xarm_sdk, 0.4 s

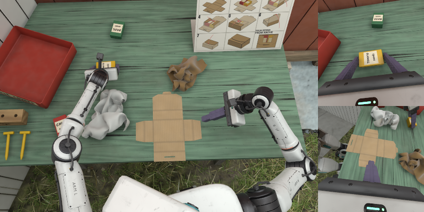R 399 -238 95, 14 60 -79, 97 -23 0, 0. L 780 106 23, 64 -12 -76, -18 -98 -1, 97. Base. Camera 121 32 1144, 34 -9 -94, -27 -96 0
right.set_servo_cartesian([399.1, -238.3, 95.3, 179.8, -37.8, 76.9])
right.set_gripper_position(0)
left.set_servo_cartesian([779.6, 106.0, 22.8, -179.6, -40.3, -10.9])
left.set_gripper_position(646)
base.move(0.0, 0.0, 0.0)

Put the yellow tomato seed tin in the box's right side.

right.set_servo_cartesian([393.9, -249.2, 95.3, 179.8, -37.8, 76.9])
left.set_servo_cartesian([779.6, 106.0, 29.7, -179.6, -40.3, -10.9])
left.set_gripper_position(525)
base.move(-0.1, 0.0, 0.0)
